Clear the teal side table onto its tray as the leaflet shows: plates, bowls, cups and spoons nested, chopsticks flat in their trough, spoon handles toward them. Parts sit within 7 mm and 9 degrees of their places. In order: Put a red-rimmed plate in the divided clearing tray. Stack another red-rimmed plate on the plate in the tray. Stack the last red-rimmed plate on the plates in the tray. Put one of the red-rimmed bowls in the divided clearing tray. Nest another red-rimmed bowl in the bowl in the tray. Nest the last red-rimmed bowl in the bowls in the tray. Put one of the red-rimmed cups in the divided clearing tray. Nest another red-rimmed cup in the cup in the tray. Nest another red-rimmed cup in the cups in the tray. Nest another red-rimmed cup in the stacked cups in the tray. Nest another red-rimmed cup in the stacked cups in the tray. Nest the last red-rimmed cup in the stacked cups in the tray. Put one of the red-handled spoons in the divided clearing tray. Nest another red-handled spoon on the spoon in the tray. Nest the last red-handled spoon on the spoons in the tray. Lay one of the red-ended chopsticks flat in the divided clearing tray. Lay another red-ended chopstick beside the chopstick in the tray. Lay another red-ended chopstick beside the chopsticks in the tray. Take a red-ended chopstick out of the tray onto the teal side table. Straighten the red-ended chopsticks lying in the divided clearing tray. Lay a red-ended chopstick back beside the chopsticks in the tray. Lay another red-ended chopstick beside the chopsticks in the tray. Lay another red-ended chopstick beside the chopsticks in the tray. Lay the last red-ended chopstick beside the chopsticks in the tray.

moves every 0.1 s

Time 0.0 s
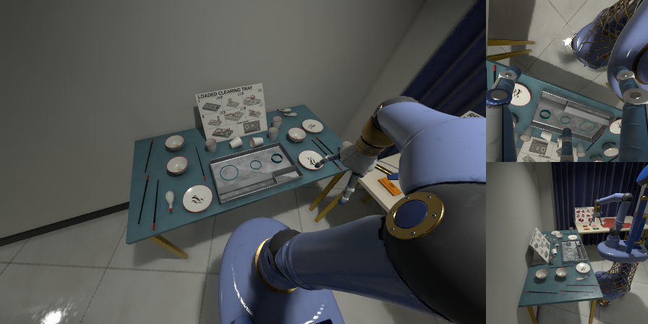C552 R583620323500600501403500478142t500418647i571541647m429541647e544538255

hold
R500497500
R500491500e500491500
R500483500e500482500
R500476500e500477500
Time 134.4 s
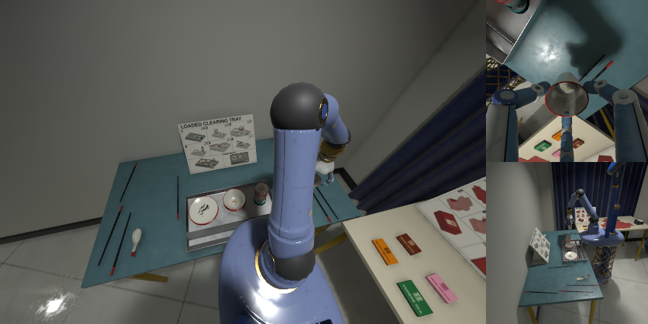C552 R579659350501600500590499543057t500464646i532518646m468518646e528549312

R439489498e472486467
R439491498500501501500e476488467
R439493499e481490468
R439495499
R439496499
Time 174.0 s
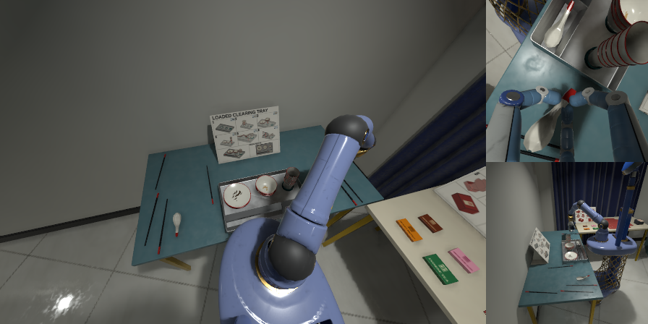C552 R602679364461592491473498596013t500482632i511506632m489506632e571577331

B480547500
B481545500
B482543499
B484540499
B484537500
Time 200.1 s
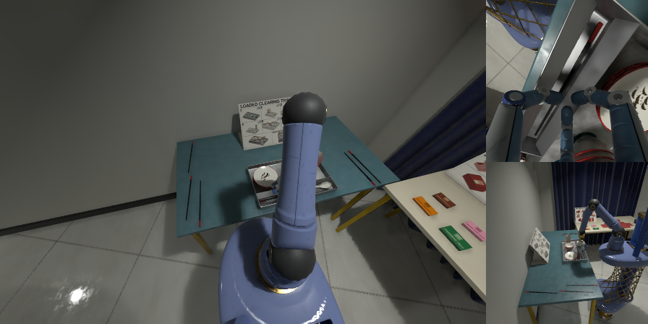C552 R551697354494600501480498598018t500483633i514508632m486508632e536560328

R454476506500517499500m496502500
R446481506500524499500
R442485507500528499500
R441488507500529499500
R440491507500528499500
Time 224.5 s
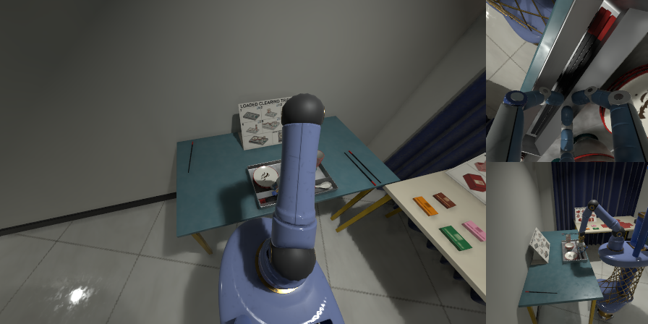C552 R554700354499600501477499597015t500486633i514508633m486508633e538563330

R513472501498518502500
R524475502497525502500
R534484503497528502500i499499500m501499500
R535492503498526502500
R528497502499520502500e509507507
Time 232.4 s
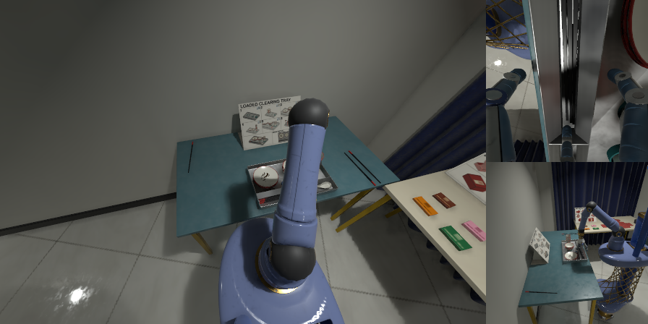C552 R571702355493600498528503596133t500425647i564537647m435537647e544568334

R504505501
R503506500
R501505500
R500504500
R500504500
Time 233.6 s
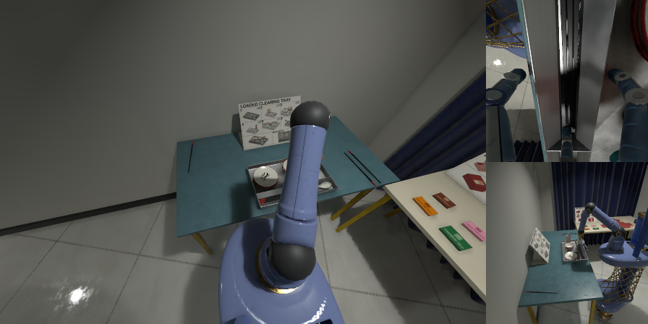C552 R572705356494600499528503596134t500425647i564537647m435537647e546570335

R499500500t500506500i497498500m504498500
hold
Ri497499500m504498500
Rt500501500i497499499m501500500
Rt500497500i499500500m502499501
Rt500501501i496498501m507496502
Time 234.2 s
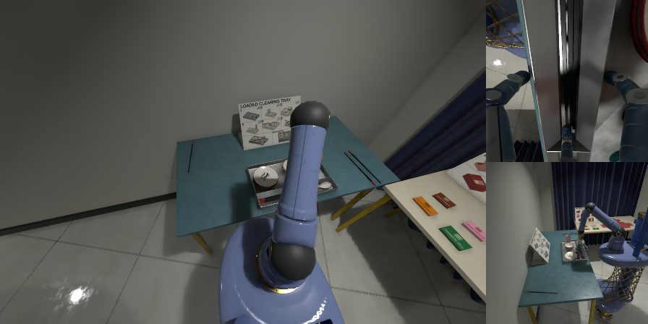C552 R572706356493600498528503596124t500431647i559534647m437536646e546570335

hold
Rt500504500i495497501m508496501
R499500499t500503500m508496501
Ri497498500m508496501
Rt500501500
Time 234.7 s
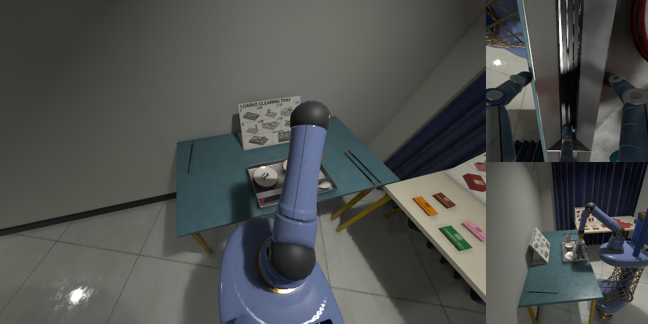C552 R572705355494600499528503596116t500434648i554531648m439535647e546570335

Rt500501500
Rt500498499i505503499m502499500
Rm502498500
Rm503498500
Rm504497500
Rm505497501
R499499500m506497501
R499498500
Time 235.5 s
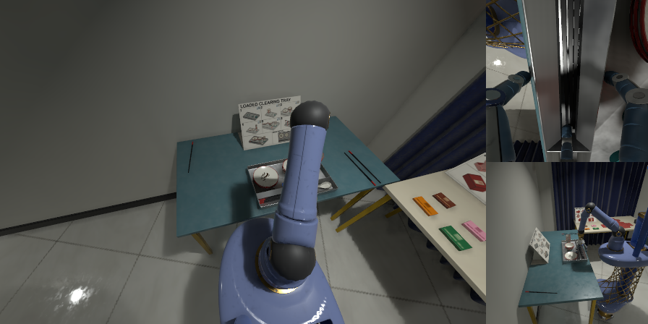C552 R572705355494600498528503596122t500432647i559534647m438535646e546570335

R500497500m506496501
R500497500m506497501
R500496500
R500495500m500500501
R500494500m498501500
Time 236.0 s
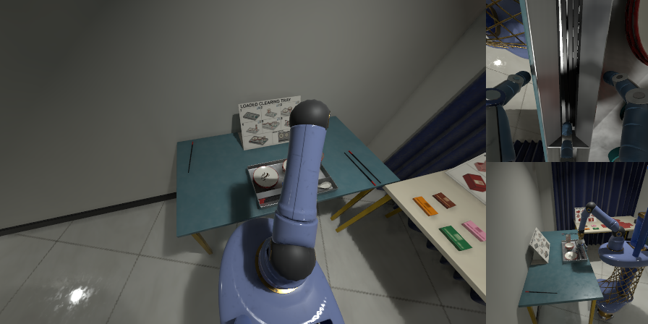C552 R572704355493600498528503596118t500432647i559534647m444532647e545569334

R500494500
Rm498501500
hold
hold
R498502500500500499500t500495500i505503500m495503500
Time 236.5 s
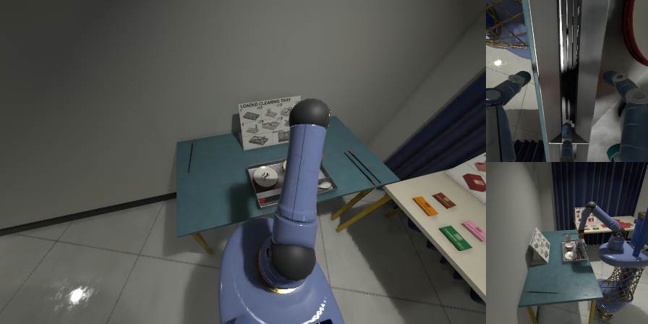C552 R572702355494600498528503596120t500432647i559534647m441534647e545568334

R497503499501500498500t500493501i510505500m490505500
R497503499t500488501i511506500m489506500
R499502500500500499500t500492500
R500502500t500494499
R499502500
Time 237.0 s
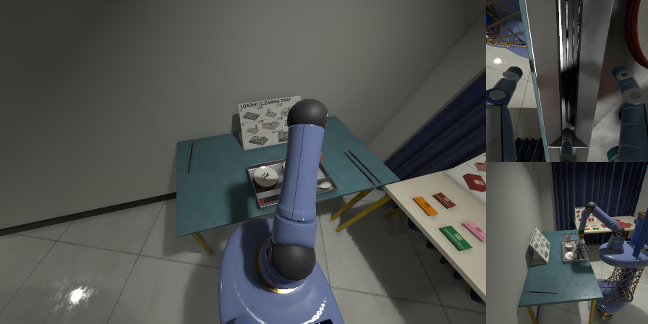C552 R571704355496600499528503596142t500419647i571541647m429541647e544568334

R499502500
R500502500
R500503500
R500503500
R500503500
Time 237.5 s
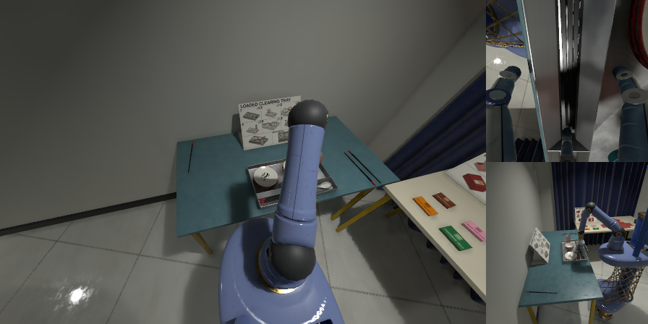C552 R571705355496600499528503596142t500418646i571541647m429541647e544569335

R499503500
R499503500
R499503500
hold
hold
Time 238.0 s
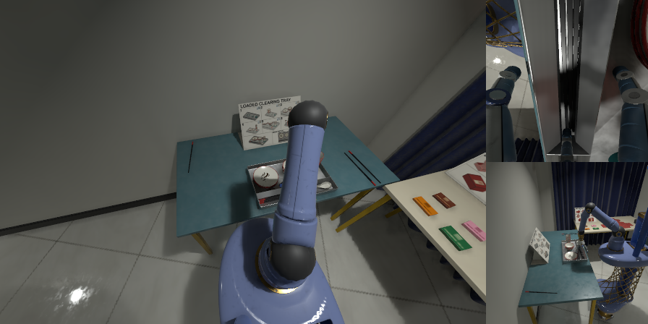C552 R570706355496600499528502596142t500418646i571541647m429541647e545570336

hold
R500500499
R499500499t500504500i498499500m503499500
Rt500506500i496498500m505497500
hold
Rt500503500i497498499m501500500
Rt500500501i499499501m504498502
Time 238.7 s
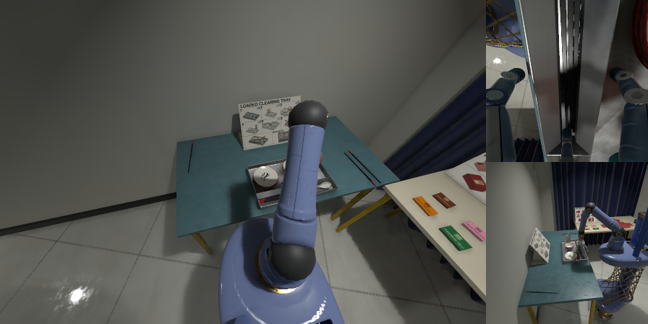C552 R570706355496600499528502596139t500424647i566538647m430541646e545570335

Rt500502501i497498502m507496503
Rt500502501
Rt500503501i496498501m508495503
hold
Rt500501500
hold
hold
Rt500501500i499500500m508495502
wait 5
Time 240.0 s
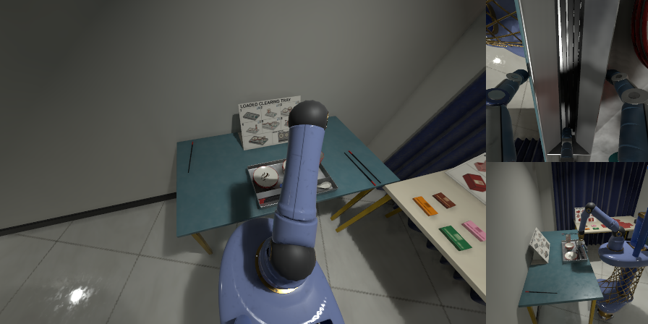C552 R570706355496600499528502596132t500428648i562536649m432539646e545570335

R500496500498500507500t500499500i501500500m507496502e506502500
R502491500497500514500m506496502e514503499
R503488500496500517500i501501499m506497502
R504488500496500517500i501501499
R504488500496500516500t500499499
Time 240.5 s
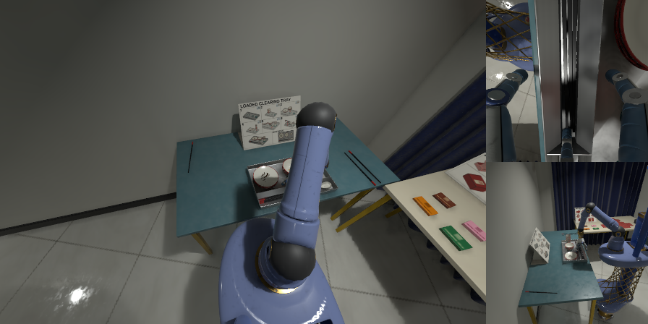C552 R571701355475597494527513596134t500427648i562536648m431540646e551572335

R504488501496500515500
R503488501497500513500t500498499i502501499m504498501
R503488500498500510500m505497501
R502488500498500508500
R501489500499500506500m507496502
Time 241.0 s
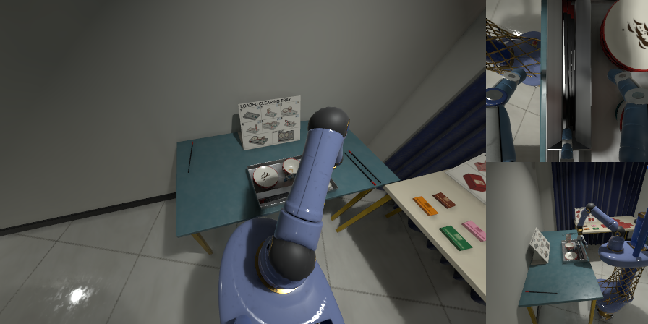C552 R573694355456589489522523595137t500425647i564537647m431540645e559574334

Rm508495502
hold
R499500500m509495503
Rm509494503
Rm510494504
hold
R498499500m511494504
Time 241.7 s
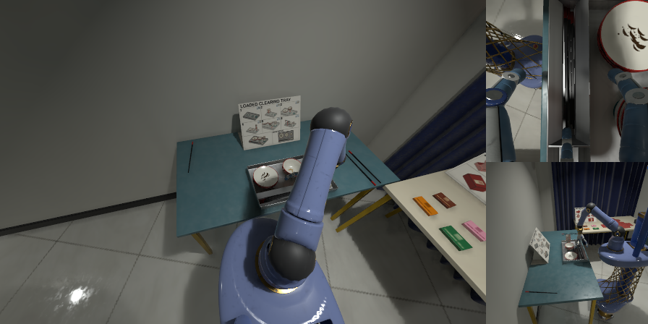C552 R573693356454588489522523595136t500425647i565537647m432539646e560574334

R498498500
R498497500m512493503
R498497499499500501500
R497496499m512493503
R497496500m512493503
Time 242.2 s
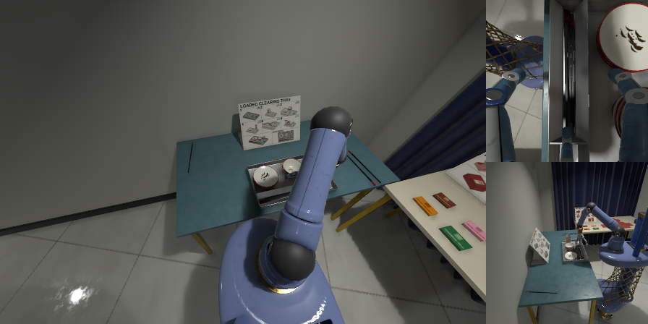C552 R573691356454588489522524595135t500425647i565538647m433538646e559573333

R496496499
R496496499m513493503
R496495499
R497496499m514492504
R497496499
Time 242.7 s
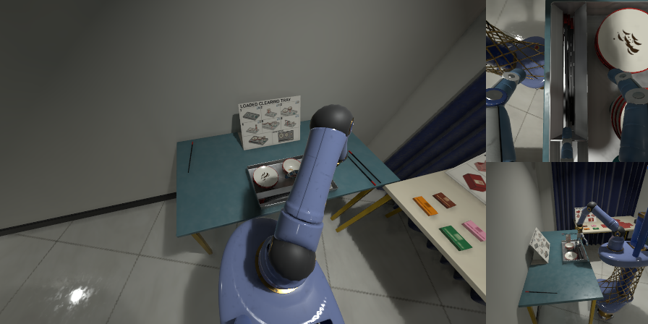C552 R573688355454588489522524595135t500425647i565538647m433539646e559571332

R497497500
R496498500m514491504
R496499499
R497499499m515491504
hold
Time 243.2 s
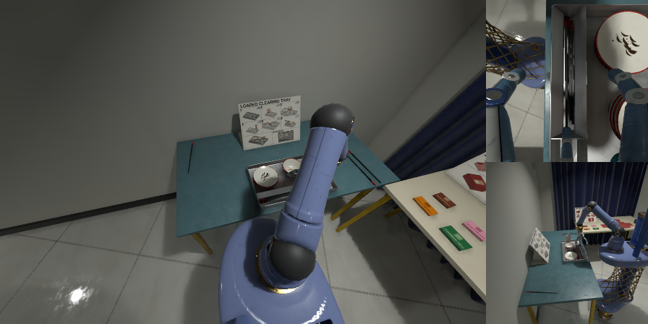C552 R573687355454588489522524595135t500425647i565538647m433538646e558570331

Rm516491504
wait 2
Rm516491504
R498501500
Rm517491504
R498501500t500502500i499499500m508496503
Rm504498501
Ri498499501
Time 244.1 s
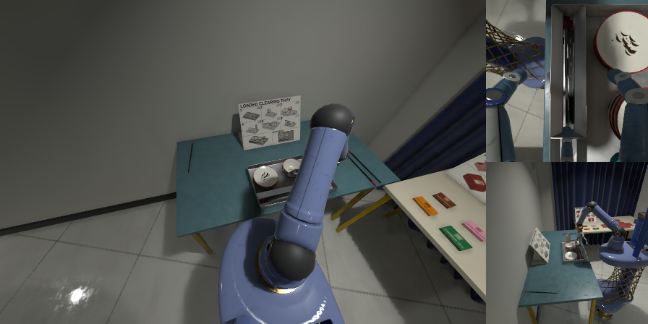C552 R573687356454588489522524595133t500427647i564537647m434538646e558570331

Rm504498501
hold
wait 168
R499501499500500499500
hold
R499502500501501498500
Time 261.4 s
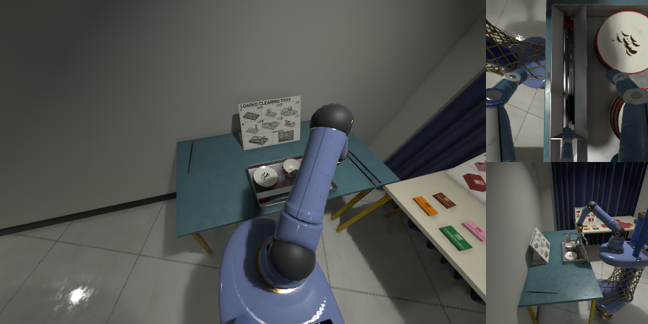C552 R573687355455588488522524595133t500427647i563536648m433539646e558570331

R499502500501501498500
R499502500501500498500
R499502500501500497500
R499502500501500497500
R499501500500500497500
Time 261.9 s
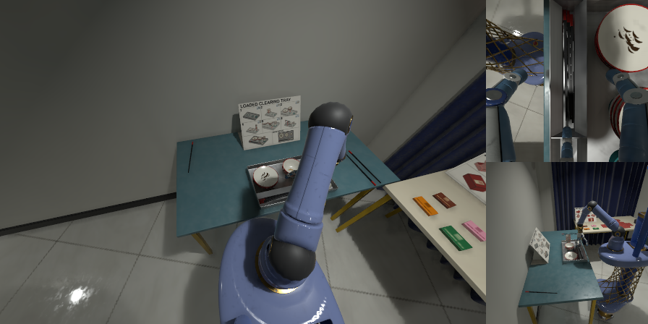C552 R573688355459591490524521595132t500427647i563536648m434538646e557569331

R500502500500500498500
R500502500501500498500
R500502500501500497500
Rt500501501i499499500m504498501
R499501500500500497500m503498501
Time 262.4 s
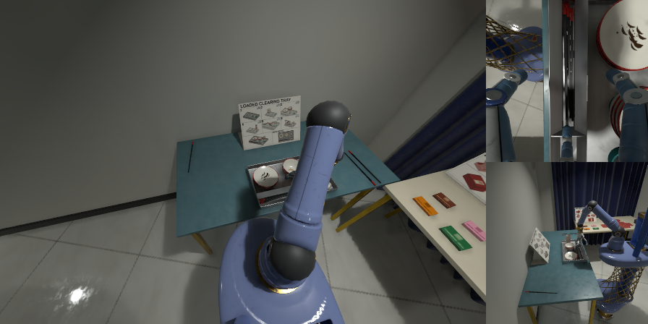C552 R573689356463592491524519595131t500427647i563536648m435538647e555568331

R500502500501500497500t500501500
R500502499501500497500m503498501
hold
R500501500500500498500i499500500
R500501500500500497500t500501500m503498500
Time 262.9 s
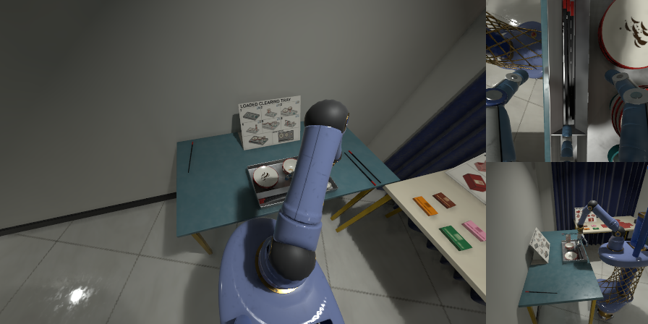C552 R573690355467594492525517595127t500429647i561535648m437537647e553567331

R500501500501500497500
R500501500501500498500
R500502500501499498500t500501500i499499499m502499500
R500502500500500497500
R500501500500500497500t500501500
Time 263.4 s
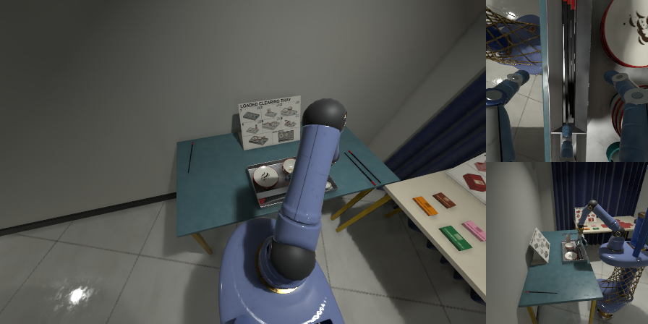C552 R573691356472596493526514595123t500430647i559534647m439535647e551566330

R500501500501500498500t500502500i499499500m503498500
R500501500501500498500
R500501500500500498500i498499500
R500501501500500497500i500500499
R501501500501500497500t500506499i495498499m505497499
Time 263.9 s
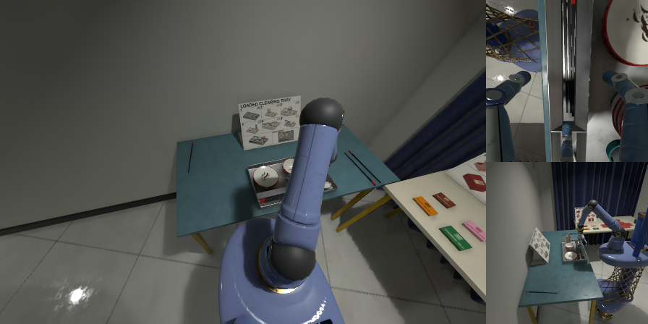C552 R573692356476597494527513596119t500432647i558533647m442533647e550565330

R501501500501500498500t500511500i491495500m509495500
R501501500501500498500t500510500i490494500m510494500
R500501500500500498500t500507500i490494500m511494500
R500501500500500498500t500505500i490494500m510494500
R500501500501500497500t500504500i490494500m510494500
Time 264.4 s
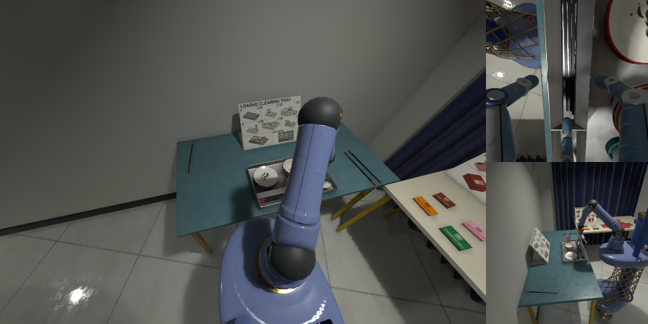C552 R574692356480598495527510596089t500445647i545526647m456525647e549565330

R500501500501500497500t500506500i490494500m510494500
R500500500501500498500t500507500i491495500m505497500
R501501500500500498500t500508500i496497500m504498500
R501501500500500498500t500511500i497498500m503498500
R501501500501500498500t500502499i496498499m505497499
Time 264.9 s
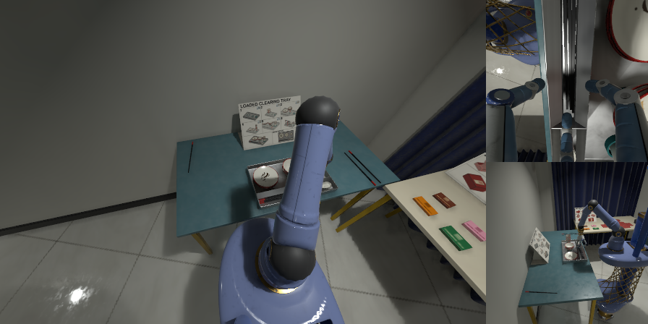C552 R574693356484599496527508596067t500456647i535520647m465520647e547564330

R501500500501500498500t500501499i495497499m505497499
R501501500500500498500t500504500i499500500m501500500
R500501501500500498500t500504500i499499500m501499500
R501501501501500498500t500501500i502501500m499501500
R501500500501500498500t500501500i500501500m501500500
